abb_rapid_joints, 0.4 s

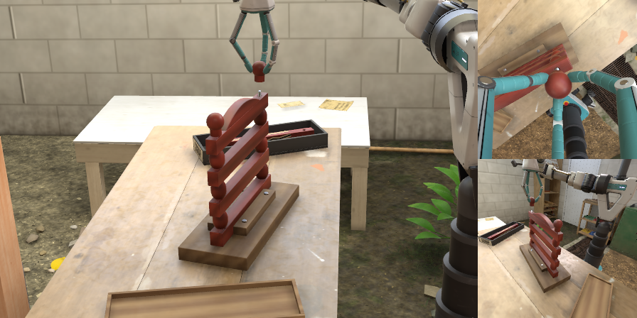R joints 118 72 -90 119 109 -107 -142, 468 -371 1091, 0 0 -100, -98 -19 0, 30, tips 0 -20 197, 19 12 199, -19 12 199. Torso joints 321. Base. Camera 494 1457 1612, 2 -92 -39, -100 0 -4
MoveAbsJ [118.2,72.1,-89.9,118.8,108.6,-106.9,-141.8], vmax, fine, tool0;
g_MoveTo 30.1;
Set_thumb [0.0,-19.9,197.5];
Set_index [19.0,11.5,198.6];
Set_middle [-18.9,11.7,198.9];
Set_torso [321.3];
Set_base [0.0,0.0,0.0];

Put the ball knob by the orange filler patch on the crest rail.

MoveAbsJ [117.6,72.3,-90.0,119.4,107.9,-106.3,-144.4], vmax, fine, tool0;
g_MoveTo 38.5;
Set_thumb [0.0,12.1,185.3];
Set_index [-28.0,-15.3,171.8];
Set_middle [28.9,-15.4,170.9];
Set_base [-0.1,0.0,0.0];
